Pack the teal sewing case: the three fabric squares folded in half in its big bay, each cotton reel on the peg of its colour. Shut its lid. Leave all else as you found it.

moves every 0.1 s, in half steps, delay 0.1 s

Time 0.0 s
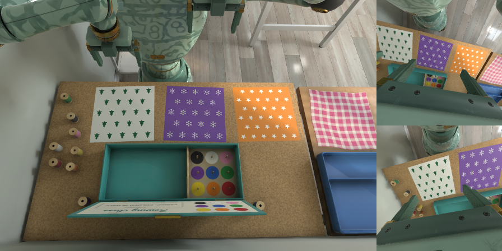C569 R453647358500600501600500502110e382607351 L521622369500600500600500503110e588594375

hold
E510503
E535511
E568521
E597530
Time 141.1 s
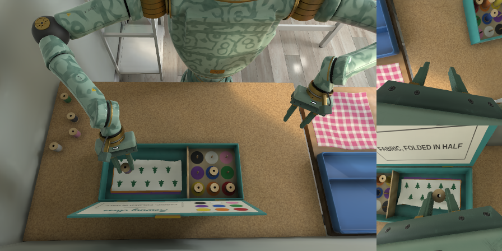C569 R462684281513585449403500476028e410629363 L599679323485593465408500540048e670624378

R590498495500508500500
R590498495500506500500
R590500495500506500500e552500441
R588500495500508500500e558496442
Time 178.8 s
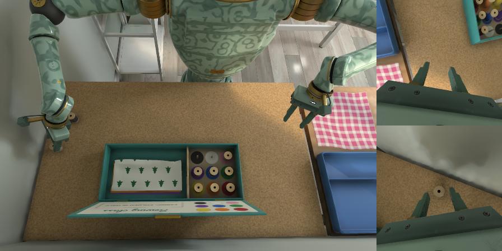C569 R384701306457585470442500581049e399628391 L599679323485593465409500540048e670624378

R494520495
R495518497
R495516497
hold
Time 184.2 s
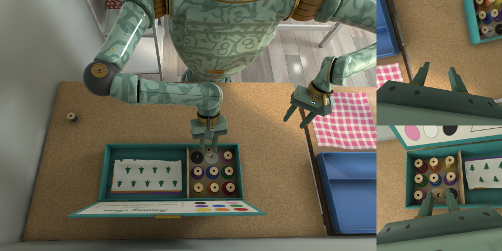C569 R527689299510585448402500481029e451627331 L599679323485593465408500540048e670624378

R521520500
R517522501e525506493
R511520501e519496494
R504516501e510496497
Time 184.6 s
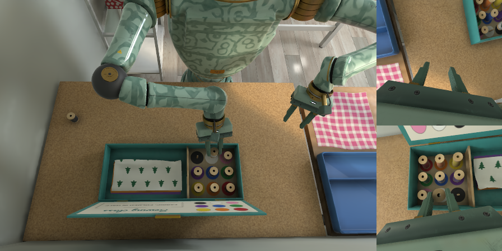C569 R531693299510585448402500481029e455628329 L599680323485593465408500540048e670624378

R498516501
R498516501
hold
R501502502
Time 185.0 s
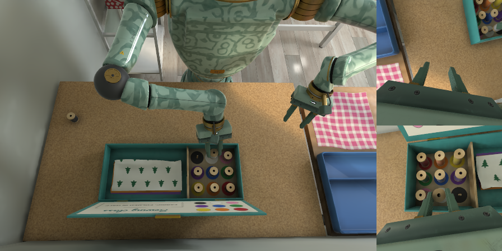C569 R531697299510585448402500481029e456629329 L599680323485593465408500540048e670624378

hold
hold
R498502501
R498504499
R498506501
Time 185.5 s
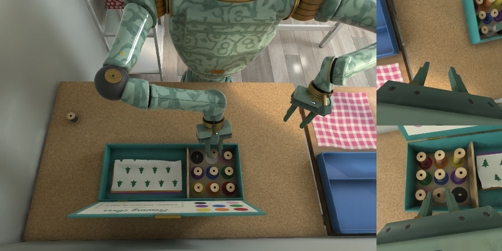C569 R531697299510585448402500481029e455630329 L599679323485593465408500540048e670624378

R500510500
R500510500
R501510502
R501510502
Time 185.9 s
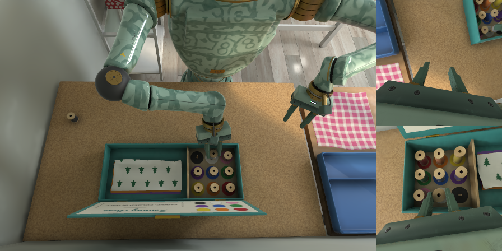C569 R531699299510585448402500481029e456631329 L599679323485593465408500540048e670624378

R500512500
R500510500
R501510502
R499512502e506500498
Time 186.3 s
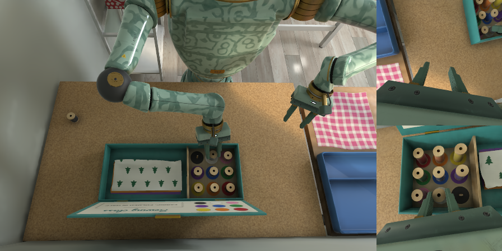C569 R531702298510585448402500481029e456633329 L599679323485593465408500540048e670624378

R498512501e508494498
Re506496498
hold
hold
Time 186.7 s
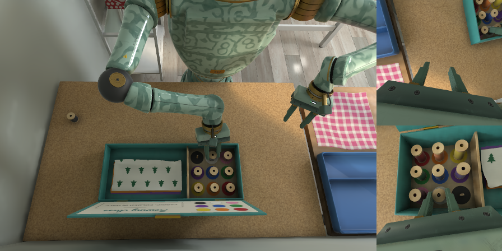C569 R531704299510585448402500481029e457632329 L599679323485593465408500540048e670624378

hold
R501498502500500500510
hold
hold
hold
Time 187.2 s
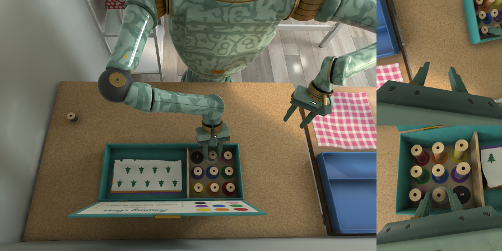C569 R531704299510585448402500481039e457632329 L599679323485593465408500540048e670624378

R499492502
R498478507
R499468511
R499466511
R498474509
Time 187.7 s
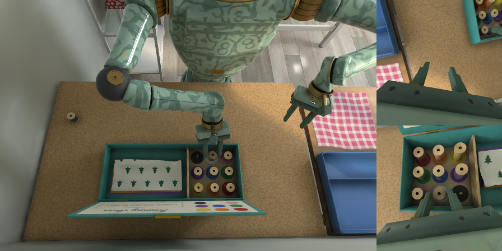C569 R530699300510585448402500481039e456628329 L599679323485593465408500540048e670624378

R497488505
hold
hold
hold
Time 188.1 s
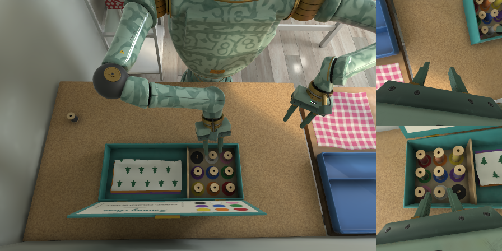C569 R530697301510585448402500481039e455627329 L599679323485593465408500540048e670624378

R486476508500502500503
R469454515500504500505
R464444519500506500500
R459450518500506500500
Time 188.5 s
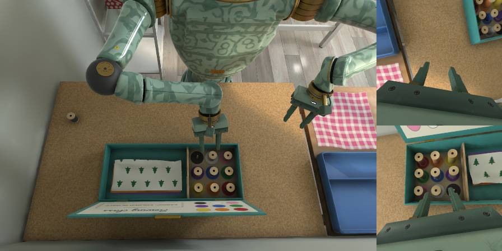C569 R525689304509585448401500483044e450622331 L599679323485593465409500540048e670624378

R432470511502510501500
R403490503502514501500
R390498500502516499500e411494551
R388500501502518499503e413496558
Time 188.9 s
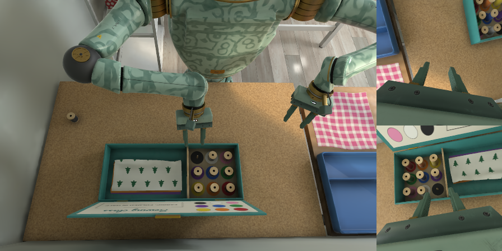C569 R506685305504585448400500492044e434619339 L599679323485593465409500540048e670624378

R390500500502518499500e417498566
R390502500501518502500
R390500500501518502500
R390500500502516499500
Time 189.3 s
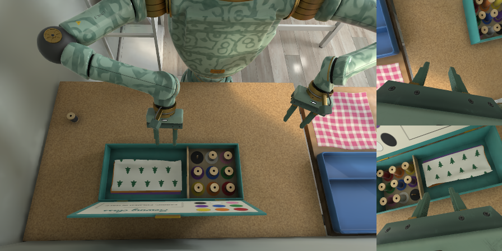C569 R482685305497586449400501506047e417619354 L599679323485593465409500540048e670624378

R390500502502516499500
R390500502501518502503
R390500500501518502500
R392500502502518499500
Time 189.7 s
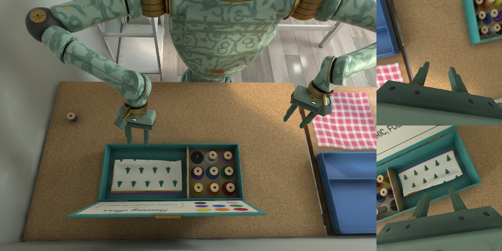C569 R458685305492586450402501518050e405622373 L599679323485593465409500540048e670624378

R404502521502520499500
R416504541501520502500
R419506550501520502500
R421506550502520501500
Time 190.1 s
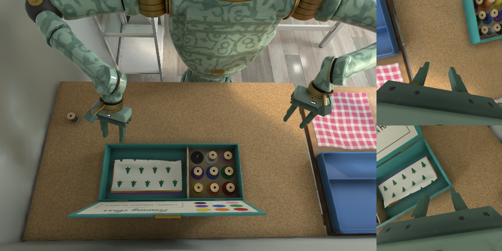C569 R438686312485587453405501532050e399625391 L599679323485593465409500540048e670624378

R421506550502520499500e493516583
R421506550502522499500e498520586
R421504550502522501500e500522581
R421504550502520501500
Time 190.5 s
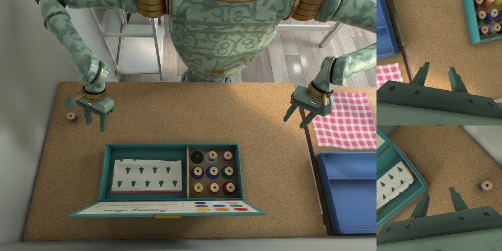C569 R421688322478588457411501547050e398629409 L599679323485593465408500540048e670624378

R421506550502520499500
R423506549502520499500
R432512545502516501500
R440518538501512502500e510512543
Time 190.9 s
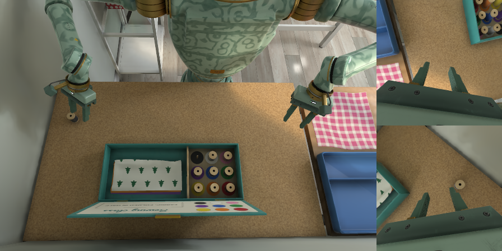C569 R405690333473588462419500558050e401631424 L599679323485593465408500540048e670624378

R447520534501510502500e512514540
R453518532500508500500
R471510521500506500500
R490502507
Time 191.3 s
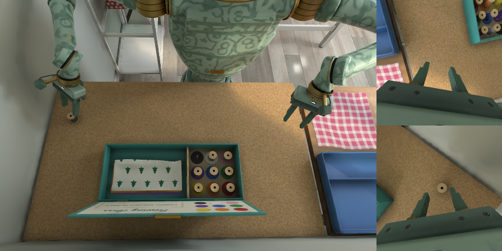C569 R395693339471588463422500563050e403633431 L599679323485593465408500540048e670624378

hold
hold
R495516497
R490534493
R489540491
